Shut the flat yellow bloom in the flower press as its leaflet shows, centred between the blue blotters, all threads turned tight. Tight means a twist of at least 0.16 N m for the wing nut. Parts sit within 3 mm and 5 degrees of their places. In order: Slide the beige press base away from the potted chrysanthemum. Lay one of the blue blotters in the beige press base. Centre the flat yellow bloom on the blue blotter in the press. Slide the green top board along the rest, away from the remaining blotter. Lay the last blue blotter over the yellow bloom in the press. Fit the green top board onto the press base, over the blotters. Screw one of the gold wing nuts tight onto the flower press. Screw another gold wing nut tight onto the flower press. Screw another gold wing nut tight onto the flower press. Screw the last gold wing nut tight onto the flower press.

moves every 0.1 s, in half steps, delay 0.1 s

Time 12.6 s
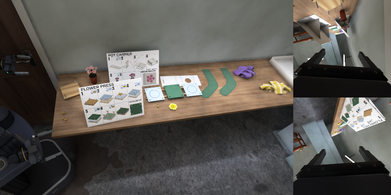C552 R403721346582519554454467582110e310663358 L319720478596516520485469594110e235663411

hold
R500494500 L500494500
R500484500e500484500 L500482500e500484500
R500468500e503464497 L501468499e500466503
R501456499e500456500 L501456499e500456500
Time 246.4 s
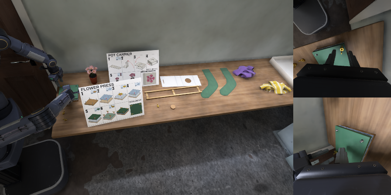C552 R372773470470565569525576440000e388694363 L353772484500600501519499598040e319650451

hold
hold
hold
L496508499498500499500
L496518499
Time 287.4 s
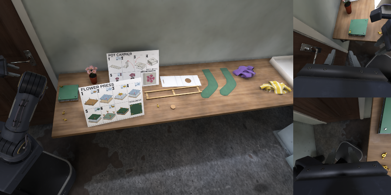C552 R327757433461591513590534526040e387652380 L308722463542578546529537412043e230638393

R556524479503484486500
R577532471502478480500
R593536464501472476500
R599538461500468474500
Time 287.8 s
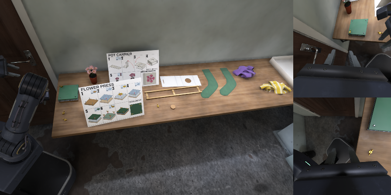C552 R341763428471595510589523539040e389652378 L308722463542578546529537412043e230638393

R603544462499466472500
R601546462497468473500
R591546464496470476500
R584546467495472478500
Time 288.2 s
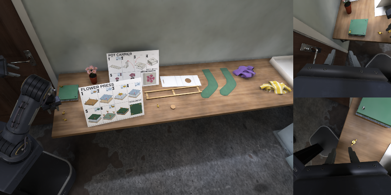C552 R363773420489599504579507560040e393652376 L308722463542578546529537412043e230638393

R562536477497478482500
R539524484497486488500
R518510492498492494500
R506502498
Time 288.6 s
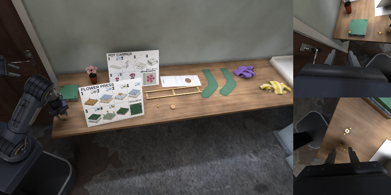C552 R375780416499600500570501571040e394655379 L308722463542578546529537412043e230638393

hold
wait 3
R497500499
hold
R497498499
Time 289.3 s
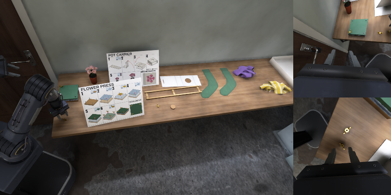C552 R375780416500600500570500572040e394655379 L308722463542578546529537412043e230638393

hold
hold
R499510498502494499490
R499522498502486499500
R499532498500484500500
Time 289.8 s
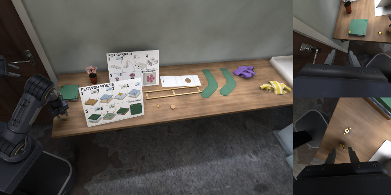C552 R375781416500600500568500573040e394655380 L308722463542578546529537412043e230638393

R499534498500486500500
R499532498
R501526497
R500514500
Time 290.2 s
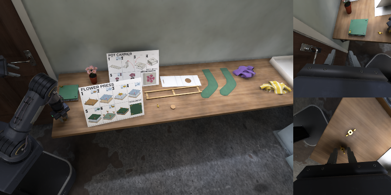C552 R375789416500600500561500579030e394660386 L308722463542578546529537412043e230638393

R500506500e504508505
Re505506502
hold
hold
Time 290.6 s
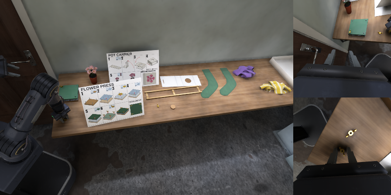C552 R375791416500600500561500579030e395662388 L308722463542578546529537412043e230638393

R499498498500500500470
hold
hold
hold
hold
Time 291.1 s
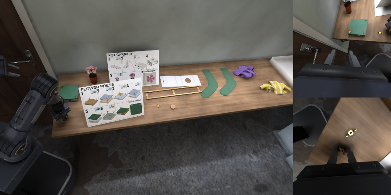C552 R375791416500600500561500579022e395662388 L308722463542578546529537412043e230638393

hold
R499500498
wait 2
R499492498 L506506504496498495460
R499482498500498500500 L514516512489494489460
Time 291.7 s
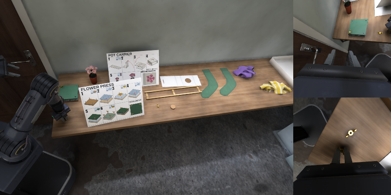C552 R375791416500600500561500579012e395662388 L308722463542578546529536412043e230638393

R496468495501488497500 L526530522479488481460
R493458494500476496500 L538540530469484472500
R488452498500456496500 L547550530463480468500
R486450508498436494500 L553554530461478469473
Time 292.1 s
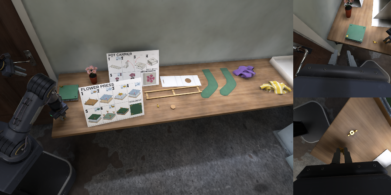C552 R374783415502600501550498587012e394658383 L315730469551578536543513411020e231641405

R492456527497422493500 L559558523459476469500
R501470545497420493500 L560558519461476473500
R508482555496418495500 L562556513460476476500
R513490562496416495500 L561556507458476476500
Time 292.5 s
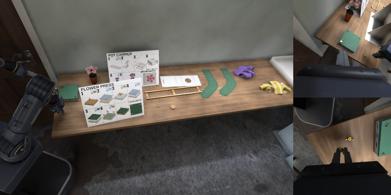C552 R373775423507600501494500600012e395656379 L328743474562575522557476422000e235653427

R516494565495414498500 L564556502459474478500
R519496566495414498500 L566556498457474481500
R520498563496416500500 L568552498459474485500
R520500563494414502500 L568552498458474487500
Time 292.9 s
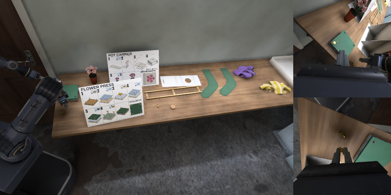C552 R377774438508600501435504576012e400663384 L343756475570570511564444447000e241667442

R521500561495416504500 L566552497459474489500
R523500560496416506500 L564552497459474491500
R523498555496420506500e525556520 L562546498462474492500
R520498548498432505500 L554540499465478495500
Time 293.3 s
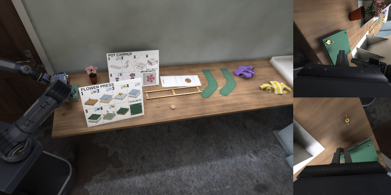C552 R382774451503600500403503522012e405673389 L357768475574567504566428481000e252681452

R514498533500450504500 L539528499475484497500
R508498518501470502500 L522516500487490499500
R503498507501486502500 L507504497495496498500
L499500498
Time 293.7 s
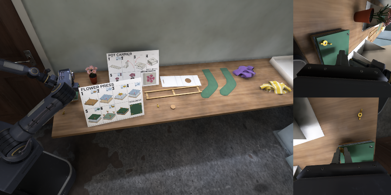C552 R385774458501600500401501490012e408681391 L365773475575566501566425501000e260688455

L497498499500500500500
hold
L499498498
hold
R498500501
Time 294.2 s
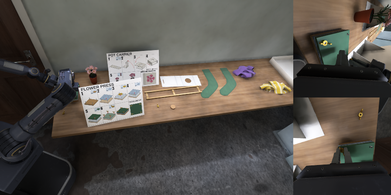C552 R385774458500600500401500489012e408681391 L365773475575566501566425501000e260688455

R499502503500498500500
R498504505499496498500
R499504507499494498500
R499504507
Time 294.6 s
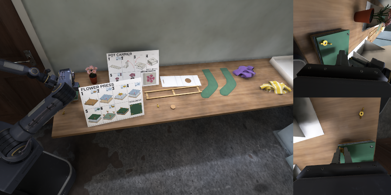C552 R385775459500600500401500487012e408682392 L365773475575566501566425501000e260689455

R499506507500496500500
R499506507500496500500
R498504505500496500500
R497504503
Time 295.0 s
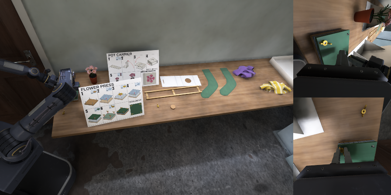C552 R385777461501600499401500484012e408684394 L365773475575566501566425501000e260688455

R498504501
hold
R499504498
R499506498
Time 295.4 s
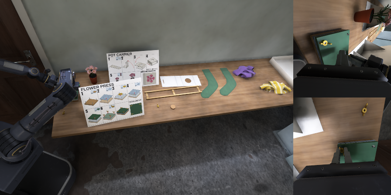C552 R384778462501600499401500483012e407685395 L365773475575566501566425501000e260688455

R499508498
R499506498
hold
hold
R499504498500546500500 L499506498
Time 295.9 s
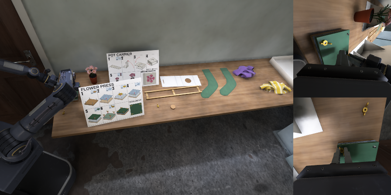C552 R384779462500600500401500484012e407686395 L365773475575566501566425501000e260688455

R499504498500592500500 L499514498
R499504498502610499500 L499520498
R499504498502612499500e484488509 L500522500
R499504498500612500500 L500518500
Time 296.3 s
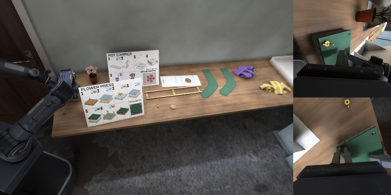C552 R384779462500600500407500536012e405682396 L365776475575566501566425501000e261691456

R499504498500612500500 L499510498
R499504498499614498500 L499506498
R499504498499614498500 L499504498
R499504498499614498500
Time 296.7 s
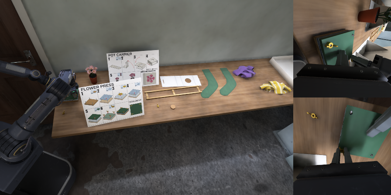C552 R384779462500600500464500593012e401679397 L365779475575566501566425501000e261694456

R499504498499612498500
R499504498501610497500
R499504498500610500500e478490509
R499504498500612500500
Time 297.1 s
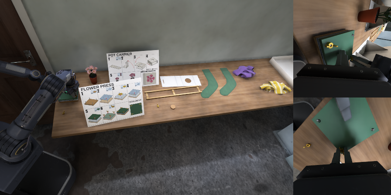C552 R384779462500600500546500589012e395674399 L365779475576565501565424501000e261694456

R499504498499610498500
R499504498499612498500
R499504498502612499500
R499504498502612499500
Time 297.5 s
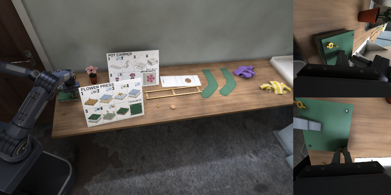C552 R384779462500600500597500525012e389671401 L365779475576565501565424501000e261694456

R499504498499610498500
R499504498499614498500
R499504498500614500500e470496512
R499504498500610500500
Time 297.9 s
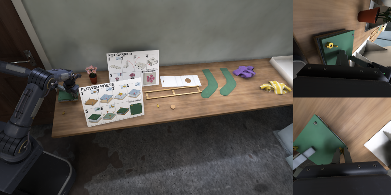C552 R384779462500600500583500444012e382668403 L365779475576565501565424501000e261694456

R499504498499610498500
R499504498499612498500
R499504498500614500500
R499504498500610500500
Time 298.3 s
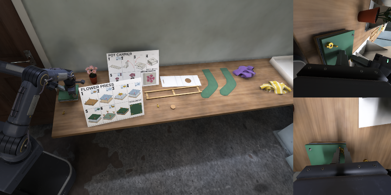C552 R384779462500600500514500401012e374667405 L365779475576565501565424501000e261694456

R499504498499612498500
R499504498499612498500
R499504498499614498500
R499504498499612498500e465508515
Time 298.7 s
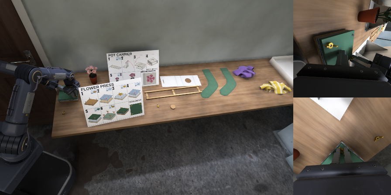C552 R384779462500600500437500423012e366667407 L365779475576565501565424501000e261694456

R499504498501610497500
R499504498502612499500
R499504498500606500531
R499504498499566498500e466516512
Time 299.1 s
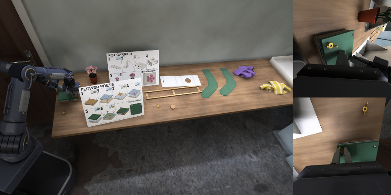C552 R384779462500600500400500496012e358668410 L365779475576565501565424501000e261694457

hold
hold
R501500497
hold
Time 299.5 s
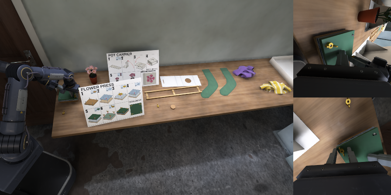C552 R384780462500600499403500524041e354669411 L365779475576565501565424501000e261694456

R499498498500494500500
R499498498500454500500
R501498497500412500500
R501498497501394502500
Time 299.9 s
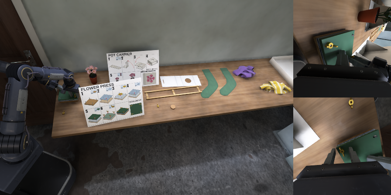C552 R384780462501600499401501510043e355669411 L365779475576565501565424501000e261694456

R499500498501392502500
R500498500500390500500
R499498498500388500500
R499498498500392500500
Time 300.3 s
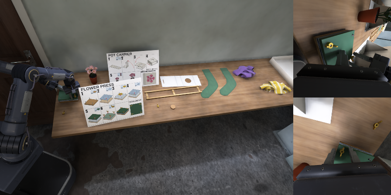C552 R384780462500600500425500433043e364667408 L365779475576565501565424501000e261694456

R499500498498390501500
R499500498498390501500
R499498498501388502500
R499498498501390502500
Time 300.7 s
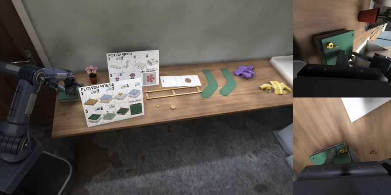C552 R384780462501600499499499400043e372667406 L365779475576565501565424501000e261694456

R499498498500388500500
R499498498500388500500
R499500498500392500500
R499500498500388500500
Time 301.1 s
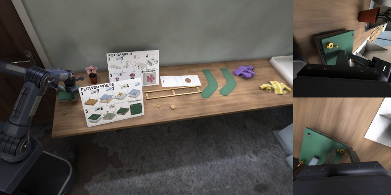C552 R384780462500600500573500432043e380668404 L365779475576565501565424501000e261694456

R499500498498388501500
R499498498498392501500
R499498498500392500500
R499500498500390500500
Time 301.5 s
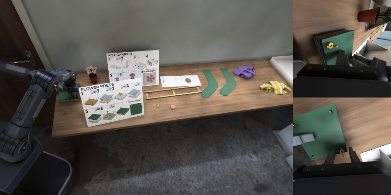C552 R384780462500600499600500509043e387671402 L365779475576565501565424501000e261694456

R499500498500388500500
R499498498500390500500
R499498498500390500500
R499500498500390500500e534524493
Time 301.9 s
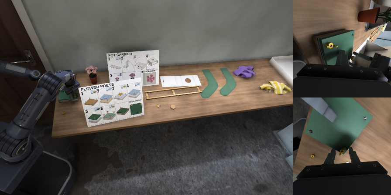C552 R384780462501600500559500580043e393673400 L365779475576565501565424501000e261694456

R499500498498390501500
R499498498498390501500
R499498498501390502500
R499498498501388502500
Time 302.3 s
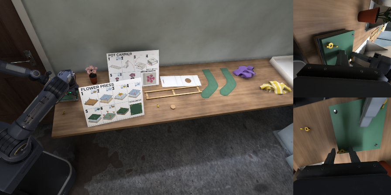C552 R385780462501600499481501598043e400678398 L365779475576565501565424501000e261694456

R499500498500388500500
R499500498500392500500
R497500499500396500500
R499498498500434500500
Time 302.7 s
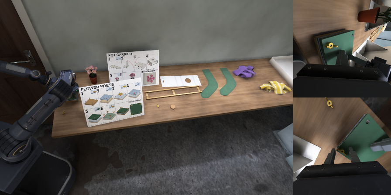C552 R384780462500600500414501552043e404682397 L365779475576565501565424501000e261694456

R499498498500478500500
hold
R499498498500500500460
R499498498500502500460
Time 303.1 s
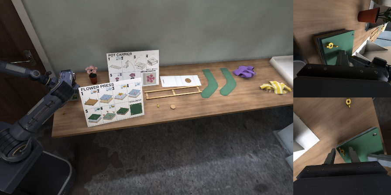C552 R384780462501600500403501524043e405683396 L365779475576565501565424501000e261694456

R499498498500502500460
hold
R500498500500500500460
hold
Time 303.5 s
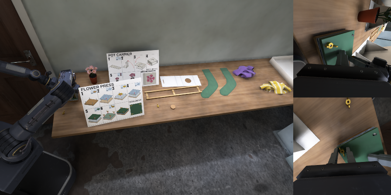C552 R385780461501600499403501525019e405683396 L365779475576565501565424501000e261694456

hold
hold
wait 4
R499500498502546499500 L499504498
R499500498502592499500
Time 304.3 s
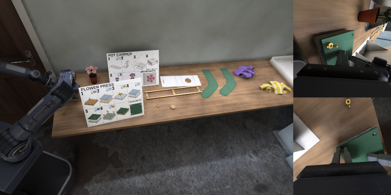C552 R385780462500600499404501529012e405683396 L365779475576565501565424501000e261694456

R499500498500610500500e485488506 L499506498
R499500498500608500500
R499500498501612497500
R499500498501612497500
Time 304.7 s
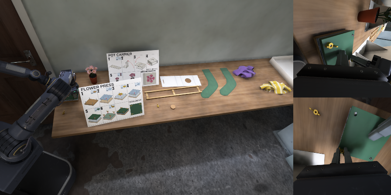C552 R384780462500600500455500590012e402680397 L365779475576565501565424501000e261694457

R499500498500610500500
R499500498500610500500
R499500498499610498500
R499500498499612498500
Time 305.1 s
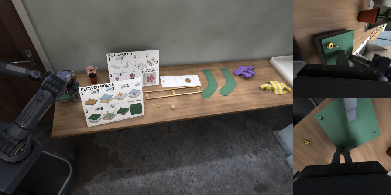C552 R384780462500600500537500593012e396676399 L365779475576565501565424501000e261694457

R498500496499612498500
R498500496499608498500
R498500496499610498500e475490508
R498500496499610498500
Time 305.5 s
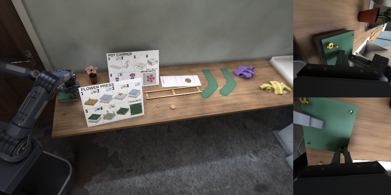C552 R384780462500600500594500534012e390672401 L365779475576565501565424501000e260694457

R498500496500610500500
R498500496500612500500
R498500496499610498500
R498500496499610498500
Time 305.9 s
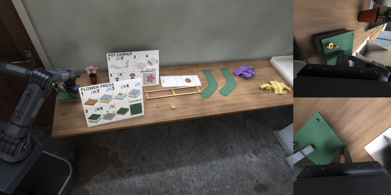C552 R385780462500600500588500452012e384669403 L365779475576565501565424501000e260694457

R498500496500608500500
R498500496500610500500
R498500496500610500500
R498500496500610500500
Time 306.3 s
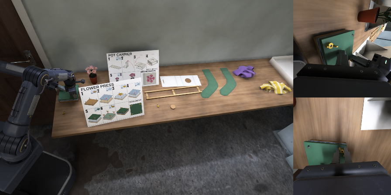C552 R385780462500600500524500403012e376667405 L365779475576565501565424501000e260694457

R498500496500610500500
R498500496500610500500
R499500498499610498500
R499500498499612498500
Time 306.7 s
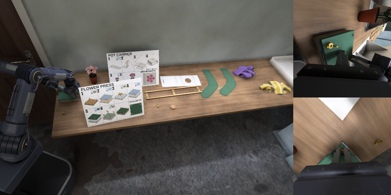C552 R385780462500600500444500417012e368667407 L365779475576565501565424501000e260694457

R499500498500608500500
R499500498500608500500e466508512
R499500498499610498500
R499500498499604498531
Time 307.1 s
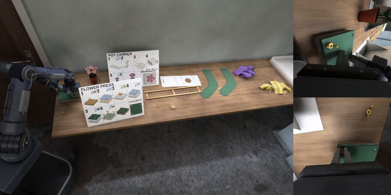C552 R384780462500600500401500486012e359668410 L365779475576565501565424501000e261694457

R499500498499562498500
R499500498500522500500
hold
R501498497
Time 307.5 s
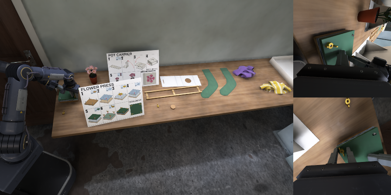C552 R384780462500600500403500525035e354669411 L365779475576565501565424501000e261694457

R501498497499498498500
R499498498499490498500
R499500498500454500500
R499500498501412502500
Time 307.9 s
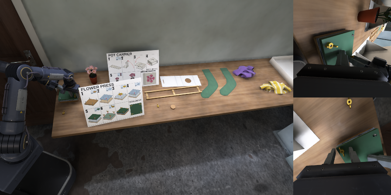C552 R384780462501600499402501518043e354669411 L365779475576565501565424501000e261694457

R501498497500392500500
R502498499500390500500
R500498500500390500500
R499498498501390502500
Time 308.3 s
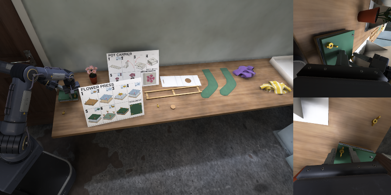C552 R385780462501600500419500442043e361668409 L365779475576565501565424501000e261694457

R499498498499390503500
R501498497500392500500
R499500498500390500500
R499500498500390500500
